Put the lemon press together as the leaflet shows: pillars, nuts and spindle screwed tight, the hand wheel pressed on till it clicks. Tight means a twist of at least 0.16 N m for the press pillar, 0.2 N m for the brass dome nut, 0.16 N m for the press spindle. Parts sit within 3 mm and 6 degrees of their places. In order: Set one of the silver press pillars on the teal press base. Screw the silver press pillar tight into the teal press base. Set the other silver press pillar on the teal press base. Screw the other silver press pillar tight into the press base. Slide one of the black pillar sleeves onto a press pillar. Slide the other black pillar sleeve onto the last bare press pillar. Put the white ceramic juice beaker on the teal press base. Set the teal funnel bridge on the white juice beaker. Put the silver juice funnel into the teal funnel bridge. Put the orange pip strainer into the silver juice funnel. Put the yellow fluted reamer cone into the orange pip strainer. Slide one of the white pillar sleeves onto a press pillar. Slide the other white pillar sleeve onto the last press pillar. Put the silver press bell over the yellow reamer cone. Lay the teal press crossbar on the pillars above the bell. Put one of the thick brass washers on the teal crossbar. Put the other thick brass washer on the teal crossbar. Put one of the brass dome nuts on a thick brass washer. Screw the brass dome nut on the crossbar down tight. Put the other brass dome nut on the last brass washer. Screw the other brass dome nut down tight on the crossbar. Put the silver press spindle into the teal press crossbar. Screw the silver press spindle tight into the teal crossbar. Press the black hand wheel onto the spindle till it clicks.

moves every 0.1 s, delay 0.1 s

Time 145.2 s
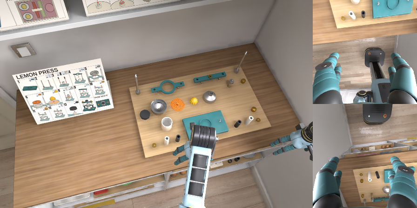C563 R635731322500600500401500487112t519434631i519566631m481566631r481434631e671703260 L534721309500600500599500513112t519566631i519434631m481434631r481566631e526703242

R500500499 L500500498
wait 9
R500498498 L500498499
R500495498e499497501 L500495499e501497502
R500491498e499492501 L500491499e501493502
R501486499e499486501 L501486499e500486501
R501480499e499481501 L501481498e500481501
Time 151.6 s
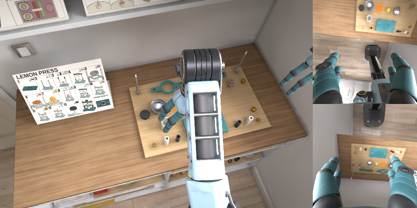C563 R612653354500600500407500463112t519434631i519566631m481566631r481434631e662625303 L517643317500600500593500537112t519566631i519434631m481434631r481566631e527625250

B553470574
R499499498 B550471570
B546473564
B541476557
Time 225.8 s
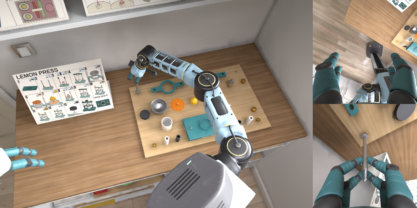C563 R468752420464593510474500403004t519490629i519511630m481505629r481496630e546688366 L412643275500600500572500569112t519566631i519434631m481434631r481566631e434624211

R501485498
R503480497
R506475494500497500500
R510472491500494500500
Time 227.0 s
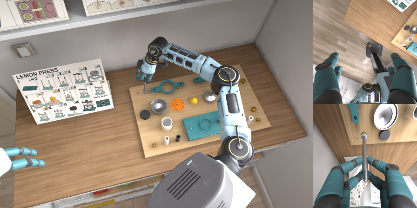C563 R481736408464593491525501403004t519490629i519511630m481505629r481496630e563681368 L412643275500600500572500569112t519566631i519434631m481434631r481566631e434625211

R536492468498445499500
R536493468498445499500
R537493469498445499500
R538494469499445499500
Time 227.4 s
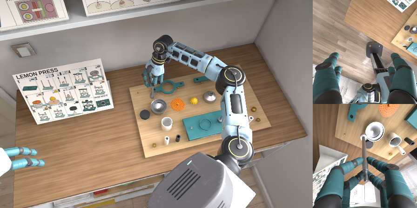C563 R492734399476593473573499432004t518490629i519510630m481505629r481496630e567681368 L412643275500600500572500569112t519566631i519434631m481434631r481566631e434625211

R539494470499445499500
R539495471499444499500
R538495472499444498500
R539495473499445498500e512496498
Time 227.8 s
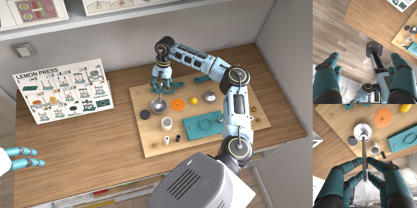C563 R504732390495593464599499483004t518490629i519510630m481505629r481496630e571681367 L412643275500600500572500569112t519566631i519434631m481434631r481566631e434625211

R538496474499445498500e514495497
R539496474499445498500e517495496
R538497475499445498500
R538498475499445498500
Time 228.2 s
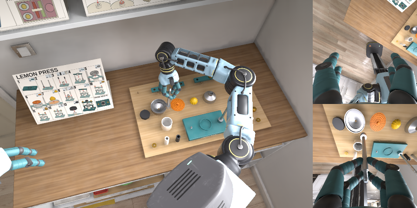C563 R516731382517593468592497540004t518490629i519510630m481505629r481496630e576680366 L412643275500600500572500569112t519566631i519434631m481434631r481566631e434624211

R537498476499445499500
R537499477499445499500
R536499477500445499500
R536501477500446498500
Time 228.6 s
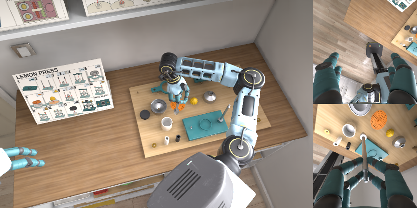C563 R528731376532593483555496584004t518490629i519510630m481505629r481496630e584679364 L412643275500600500572500569112t519566631i519434631m481434631r481566631e434624211

R536503476500450498500
R535505476500455498500
R532508477499462499500
R527511480499470499500
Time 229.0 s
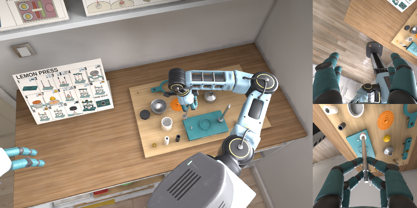C563 R539732370537593503504495600004t518490629i519511630m481505629r481496630e595679359 L412643275500600500572500569112t519566631i519434631m481434631r481566631e434624211

R521513483499479500500
R516513487499487500500
R510511492500493500500
R505509495
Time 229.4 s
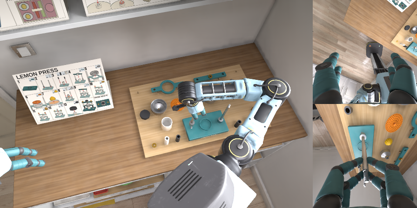C563 R546736365535593513476495597004t518490629i519511630m481505629r481496630e603679354 L412643275500600500572500569112t519566631i519434631m481434631r481566631e434624211

R502506497
hold
hold
hold
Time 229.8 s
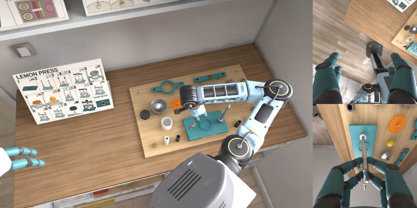C563 R548739364535592514473495596004t518490629i519511630m481505629r481496630e604680353 L412643275500600500572500569112t519566631i519434631m481434631r481566631e434624211

hold
Ri500456459
hold
hold
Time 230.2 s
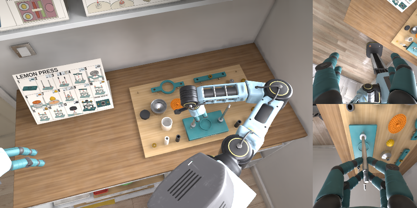C563 R548739364535592514474495596004t518490629i519510630m481505629r481496630e604680353 L412643275500600500572500569112t519566631i519434631m481434631r481566631e434624211

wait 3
R500499499
hold
hold
R499500499
hold
R498501498
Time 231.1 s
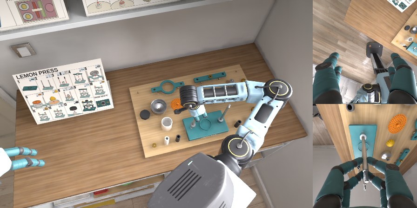C563 R547739364535592514474495596004t518490629i519510630m481505629r481496630e604680353 L412643275500600500572500569112t519566631i519434631m481434631r481566631e434624211

R498501498501500500500
hold
Ri499456458
Ri499456458
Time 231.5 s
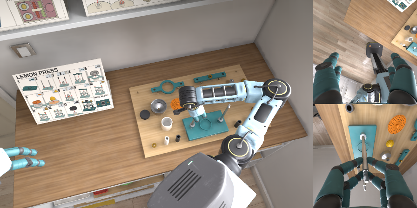C563 R547740364535592515474495596004t518490629i519510630m481505629r481496630e603680353 L412643275500600500572500569112t519566631i519434631m481434631r481566631e434624211

Ri499456458
Ri499456458
Rt501528482i499456458
hold
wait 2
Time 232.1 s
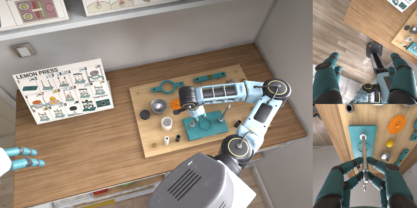C563 R547740364535592515474495596004t519490629i519510630m481505629r481496630e603680353 L412643275500600500572500569112t519566631i519434631m481434631r481566631e434624211

R500500499
hold
R500501498
R500501498
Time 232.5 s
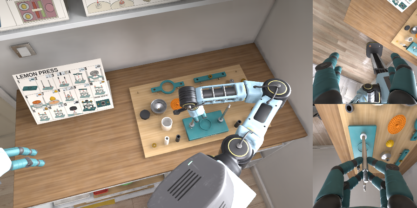C563 R547740364535592515474495596004t519490629i519510630m481505629r481496630e603680353 L412643275500600500572500569112t519566631i519434631m481434631r481566631e434624211

R500502498501500501500
R500505498
R501508499
R502511499
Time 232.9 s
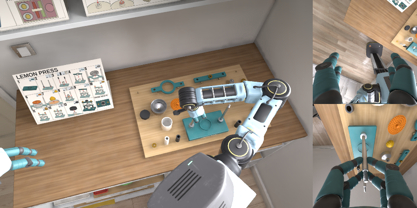C563 R547741364535592515474494596004t519490629i519510630m481505629r481496630e603680353 L412643275500600500572500569112t519566631i519434631m481434631r481566631e434624211

R503511500
R503511499
R504510500
Rt500529480i500457461
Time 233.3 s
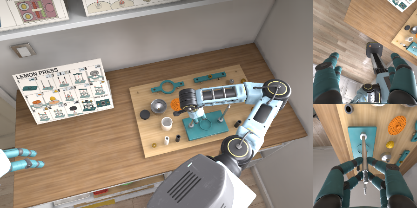C563 R547742363534593516474493596004t519490629i519510630m481505629r481496630e604680353 L412643274500600500572500569112t519566631i519434631m481434631r481566631e434624211

R504509502
hold
hold
R503504500
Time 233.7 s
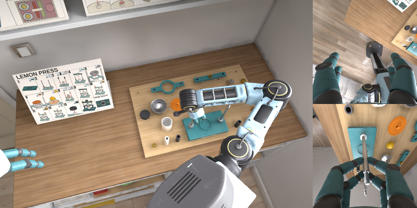C563 R547743364534593516474493596004t519492627i519512630m481505629r481496630e604680353 L412643274500600500572500569112t519566631i519434631m481434631r481566631e433624211

R503500500
R503495500499500498500
R503490501
R502486500499500499500
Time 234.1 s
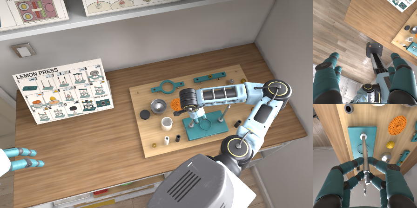C563 R547743364534593515474494596004t519492627i519512630m481505629r481496630e604680353 L412643275500600500572500569112t519566631i519434631m481434631r481566631e434624212

R501484499499500499500
R501486498
R500490498499500500500
R500496499
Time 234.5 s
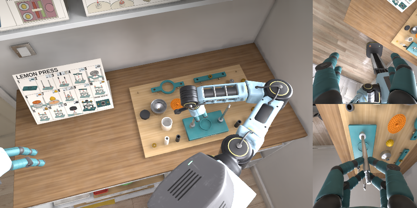C563 R548739364535593514473495596004t519492627i519512630m481505629r481496630e604680352 L412643275500600500572500569112t519566631i519434631m481434631r481566631e434624211

R500501500
hold
hold
hold
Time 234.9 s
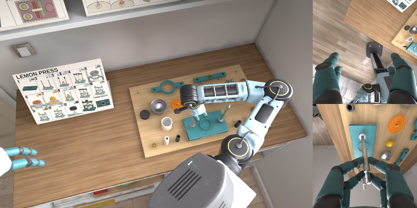C563 R548739364535593514474496596004t519492627i519512630m481505629r481496630e604680352 L412643275500600500572500569112t519566631i519434631m481434631r481566631e434624211

hold
hold
hold
Rt499527482
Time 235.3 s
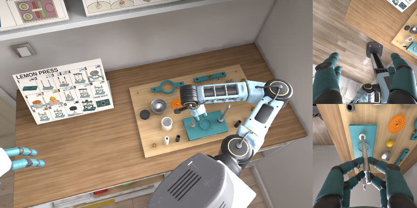C563 R548739364535593514474496596004t519492627i519512630m481505629r481496630e604680353 L412643275500600500572500569112t519566631i519434631m481434631r481566631e434624211

hold
hold
R500500498501500500500
R500501497
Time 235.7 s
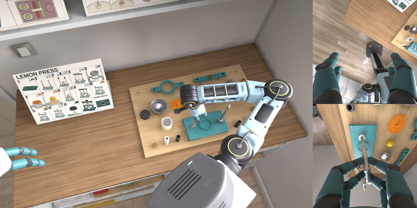C563 R548739364535593514474496596004t518492627i519512630m481505629r481496630e604680352 L412643275500600500572500569112t519566631i519434631m481434631r481566631e434624211

R500503497502500500500
R501503498
R501503498502500501500
R501503498502500501500
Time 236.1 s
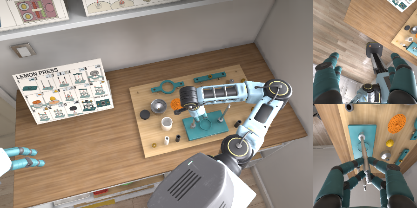C563 R548740364535592515474494596004t518492627i519512630m481505629r481496630e604680353 L412643275500600500572500569112t519566631i519434631m481434631r481566631e434624211

R500506498
R500509498
R500512498
R501512498
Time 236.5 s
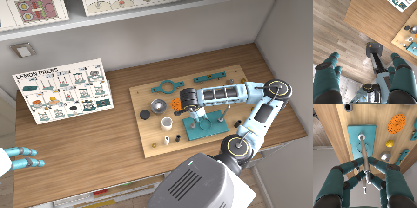C563 R548742364535592517474493596004t518492627i519512630m481505629r481496630e604680352 L412643275500600500572500569112t519566631i519434631m481434631r481566631e434624211

R501509498
Rt501526483
R502508500
hold
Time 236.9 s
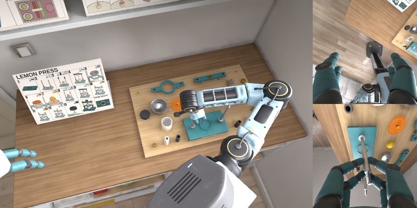C563 R547743363534593517474492596004t518492627i519512630m481505629r481496630e604680352 L412643274500600500572500569112t519566631i519434631m481434631r481566631e434624211

hold
hold
R503504501
R503501500
R503495501
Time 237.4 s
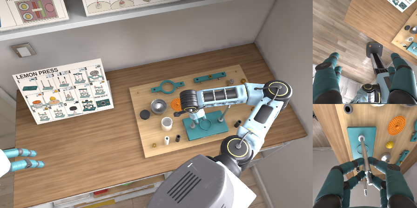C563 R547743364533593517474492596004t518492626i519512630m481505629r481496630e604680352 L412643274500600500572500569112t519566631i519434631m481434631r481566631e433624211

R502490500498500498500
R501486500
R500484499498500499500
R500486498498500499500
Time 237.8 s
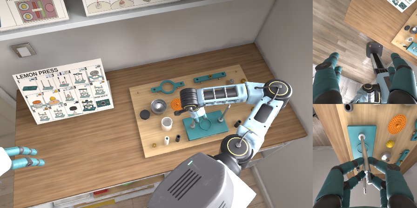C563 R548741364535593516474493596004t519492627i519512630m481505629r481496630e604680352 L412643275500600500572500569112t519566631i519434631m481434631r481566631e434624211

R500490498
R500496499
R500500500
hold
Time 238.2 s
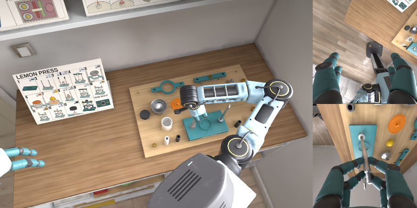C563 R548738364535593514473495596004t519492627i519512630m481505629r481496630e604680353 L412643275500600500572500569112t519566631i519434631m481434631r481566631e434624211

R501501499
hold
hold
R500499498
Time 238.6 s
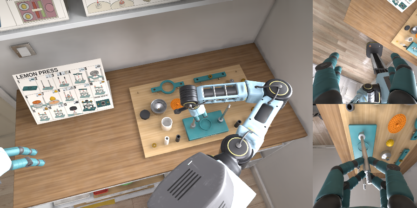C563 R548739364535592514473496596004t519492627i519512630m481505629r481496630e604680353 L412643275500600500572500569112t519566631i519434631m481434631r481566631e434624211

hold
hold
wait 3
R501500498501500501500
R501501498
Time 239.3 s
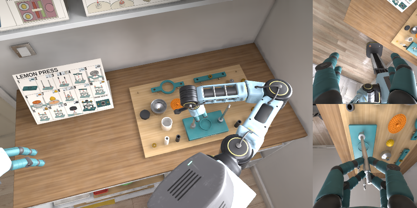C563 R548739364535592514473496596004t519492627i519512630m481505629r481496630e604680353 L412643275500600500572500569112t519566631i519434631m481434631r481566631e434624211

R501502498502500502500
R500503498503500502500
R500503498503500502500
R500504498503500502500
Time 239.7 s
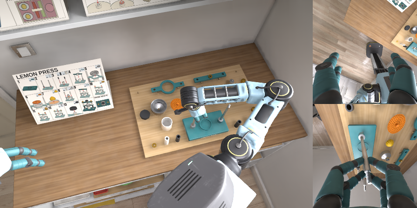C563 R548740364534593516474494596004t519492627i519512630m481505629r481496630e605680352 L412643275500600500572500569112t519566631i519434631m481434631r481566631e434624211

R501506498
R501509498
R501512499
R501512499
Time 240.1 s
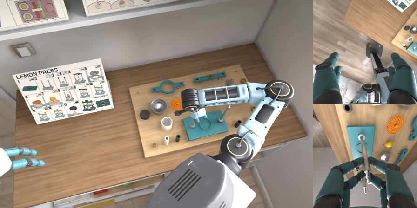C563 R548742364533593518474491596004t519492627i519512630m481505629r481496630e605680351 L412643275500600500572500569112t519566631i519434631m481434631r481566631e434624211

R500509499
hold
hold
hold
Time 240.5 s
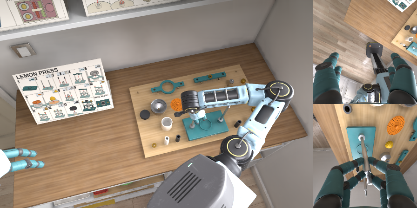C563 R547743363532593518474490596004t518493626i519513630m481505629r481496630e605680352 L412643274500600500572500569112t519566631i519434631m481434631r481566631e434624211

hold
hold
R503504501
R503501501
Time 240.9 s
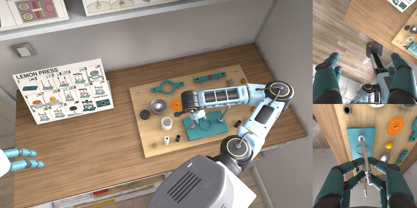C563 R547743363532593518474490596004t518493626i519513630m481505629r481496630e605680352 L412643274500600500572500569112t519566631i519434631m481434631r481566631e433624211

R503496501498500498500
R502490501
R501486500497500497500
R500484499
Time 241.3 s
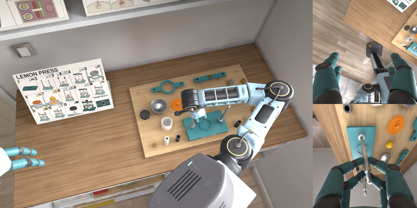C563 R548742364533593517474492596004t519492627i519513630m481505629r481496630e605680352 L412643275500600500572500569112t519566631i519434631m481434631r481566631e434625212

R500486498497500498500
R500490498
R500495499498500499500
R500500500
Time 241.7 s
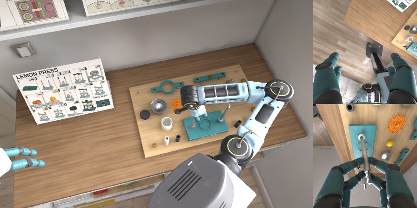C563 R548738364535593514474495596004t519492627i519513630m481505629r481496630e605680352 L412643275500600500572500569112t519566631i519434631m481434631r481566631e434624211

hold
hold
hold
R500499498
hold
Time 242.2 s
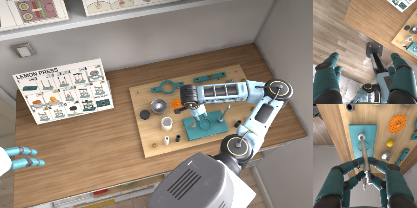C563 R548739364535593514474496596004t519492627i519513630m481505629r481496630e604680352 L412643275500600500572500569112t519566631i519434631m481434631r481566631e434624211

hold
hold
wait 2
R500500498501500500500
R500501498502500501500
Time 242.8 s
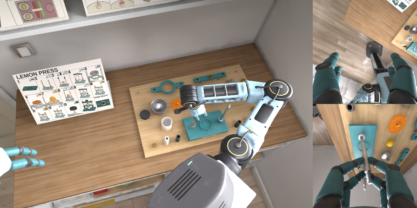C563 R548739364535593514474496596004t519492627i519513630m481505629r481496630e604680353 L412643275500600500572500569112t519566631i519434631m481434631r481566631e434624211

R501503498503500501500
R501503498504500502500
R501503497504500502500
R500504497504500502500
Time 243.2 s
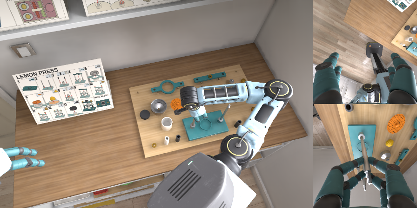C563 R548740364534593516474493596004t519492627i519513630m481505629r481496630e605680352 L412643275500600500572500569112t519566631i519434631m481434631r481566631e434624211

R500506497
R500509498
R500512499
R500512499
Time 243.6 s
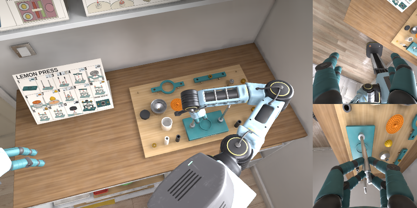C563 R548742364533592519474490596004t519492627i519513631m481505629r481496630e605680352 L412643275500600500572500569112t519566631i519434631m481434631r481566631e434624211

R501509499
hold
hold
hold
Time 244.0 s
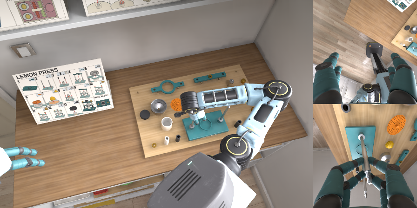C563 R548745364533592519474490596004t519492627i519513631m481505629r481496630e605680352 L412643275500600500572500569112t519566631i519434631m481434631r481566631e434624211

hold
R500499499500499500500t500514493i500472485m500475484r500525484
Rt500500501i500501500m500501500r500501500
Rt500498500i500502500m500502500r500498500
R500499499500498501500t500496500i500504500m500504500r500496500
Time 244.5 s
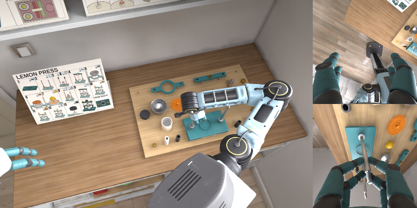C563 R548745364533592519473490596006t519492627i519514631m481506630r481495630e605680352 L412643275500600500572500569112t519566631i519434631m481434631r481566631e434624211

R501500501498491504500t500492501i500507500m500511500r500487500
R501501503495482507500t500488502m500512500r500487500
R501501503493475509500t500489503i500504500m500510501
R501501504491471510500t500497502m500506501
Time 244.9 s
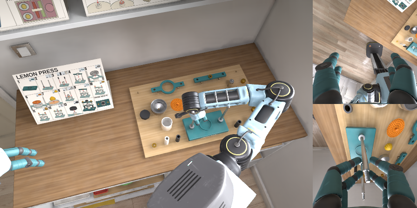C563 R548746364529594520467490594020t519483629i519519631m481515630r481485631e607680350 L412643275500600500572500569112t519566631i519434631m481434631r481566631e434624211

R500501504490470510500r500497501
R500501505489469510500t500504501i500498500m500499501r500501501
R499501505489469509500t500502500i500494499m500495499r500504500
R498501506488468508500t500509497i500482494m500482494r500517494
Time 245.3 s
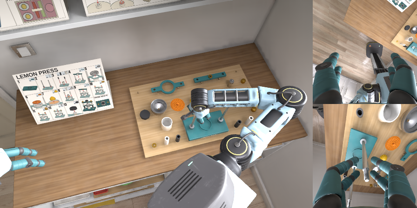C563 R547746366513598516440495580025t519480631i519521631m481520631r481480631e614677343 L412643275500600500572500569112t519566631i519434631m481434631r481566631e434624211

R497501505487468506500t500505500i500495500m500494500r500505500
R497501505487470505500i500497501m500497501r500503501
R498500502491478504500t500497501i500503501m500503502r500498502
R498500501495487503500t500513494i500479490m500480490r500520490
